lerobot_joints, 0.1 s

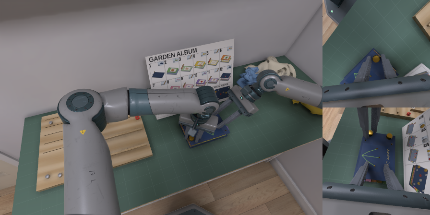R joints 62 64 -67 114 -77 66 -47, 519 -228 854, 0 59 -80, 100 0 0, 50. L joints 92 5 -98 105 90 -82 63, 478 -88 852, 0 0 -100, 60 80 0, 33. Torso joints 635. Base. Camera 223 143 1522, 54 -19 -82, -32 -95 1
{"right_j1.pos": 61.6, "right_j2.pos": 63.5, "right_j3.pos": -67.3, "right_j4.pos": 114.5, "right_j5.pos": -76.8, "right_j6.pos": 65.7, "right_j7.pos": -46.9, "right_grip.pos": 39, "left_j1.pos": 92.1, "left_j2.pos": 5.4, "left_j3.pos": -98.2, "left_j4.pos": 105.4, "left_j5.pos": 89.7, "left_j6.pos": -81.6, "left_j7.pos": 63.1, "left_grip.pos": 26, "t1.pos": 635.0, "forward.pos": 0.0, "left.pos": 0.0, "turn_left.pos": 0.0}

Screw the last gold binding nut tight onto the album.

{"right_j1.pos": 61.4, "right_j2.pos": 63.4, "right_j3.pos": -67.5, "right_j4.pos": 114.5, "right_j5.pos": -77.4, "right_j6.pos": 65.5, "right_j7.pos": -46.8, "right_grip.pos": 39, "left_j1.pos": 92.0, "left_j2.pos": 5.4, "left_j3.pos": -98.1, "left_j4.pos": 105.3, "left_j5.pos": 89.7, "left_j6.pos": -81.8, "left_j7.pos": 92.8, "left_grip.pos": 26, "t1.pos": 634.7, "forward.pos": 0.0, "left.pos": 0.0, "turn_left.pos": 0.0}
